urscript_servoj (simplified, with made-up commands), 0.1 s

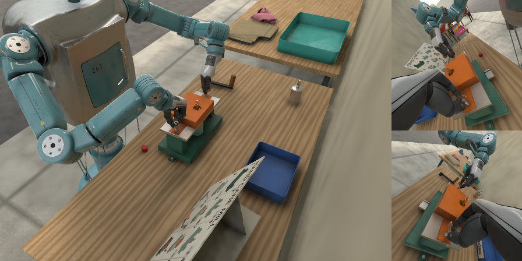R joints 60 26 -52 106 69 -79 -12, 458 -35 161, 0 0 -100, 26 96 0, 4, tips 16 33 124, 16 60 125, 7 44 63. L joints 51 47 -37 107 85 -81 -32, 459 194 161, 0 1 -100, -25 97 0, 4, tips 15 -34 124, 16 -61 125, 6 -44 63. Torso joints 308. Base. Camera 851 -625 797, -34 64 -69, 88 48 1
right: servoj([1.0489, 0.4609, -0.9003, 1.8451, 1.2046, -1.3729, -0.2163])
right: rq_move(245)
right: set_thumb([0.016, 0.033, 0.124])
right: set_index([0.016, 0.060, 0.125])
right: set_middle([0.007, 0.044, 0.063])
left: servoj([0.8890, 0.8273, -0.6457, 1.8752, 1.4783, -1.4059, -0.5642])
left: rq_move(245)
left: set_thumb([0.015, -0.034, 0.124])
left: set_index([0.016, -0.061, 0.125])
left: set_middle([0.006, -0.044, 0.063])
set_torso([0.308])
set_base([0.000, 0.000, 0.0000])

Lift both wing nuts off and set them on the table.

right: servoj([1.0446, 0.4809, -0.8916, 1.8741, 1.2134, -1.3805, -0.2073])
right: rq_move(255)
right: set_thumb([0.017, 0.046, 0.120])
right: set_index([0.018, 0.047, 0.121])
left: servoj([0.8828, 0.8477, -0.6325, 1.8847, 1.4956, -1.4092, -0.5704])
left: rq_move(255)
left: set_thumb([0.017, -0.046, 0.120])
left: set_index([0.017, -0.050, 0.121])
left: set_middle([0.006, -0.045, 0.063])
set_base([0.000, 0.000, -0.0001])
